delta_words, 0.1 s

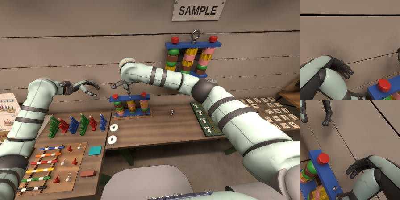R -126 383 422, 1 100 0, -42 0 91, 43, tips 12 12 104, 20 67 105, 6 67 105. L -302 386 418, 69 72 7, 10 0 -100, 45, tips 13 -10 105, 18 -68 105, 4 -68 105. Base. Head -6 46. Camera 633, 0 74 67, 100 0 0

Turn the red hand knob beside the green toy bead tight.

R left 24 down 1 near 1 ccw 7t500500500i500500500m500501500 L right 0 close 1t500500500i500501500m500500500 B500500500
